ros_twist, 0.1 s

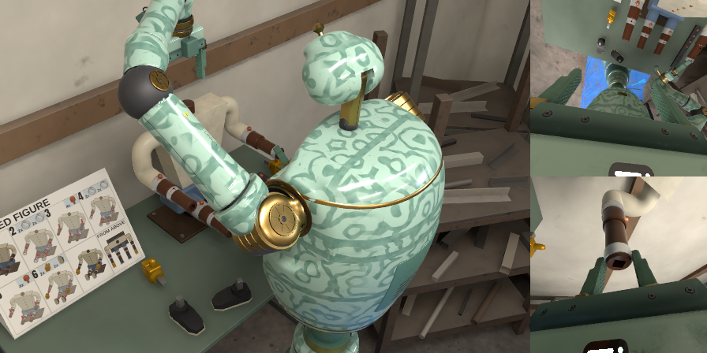R 400 -292 260, 90 -40 19, 4 50 86, 41. L 402 83 656, 0 0 -100, 0 -100 0, 110. Base. Camera -444 841 1268, 49 -62 -61, -77 -64 2

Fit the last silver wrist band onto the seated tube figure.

right_twist: {linear: {x: 0.129, y: -0.006, z: -0.006}, angular: {x: -0.04, y: 0.05, z: 0.00}}
right_gripper: {position: 0.031}
left_twist: {linear: {x: 0.000, y: 0.000, z: 0.000}, angular: {x: 0.00, y: 0.00, z: 0.00}}
left_gripper: {position: 0.110}
cmd_vel: {linear: {x: 0.000, y: 0.000}, angular: {z: 0.00}}
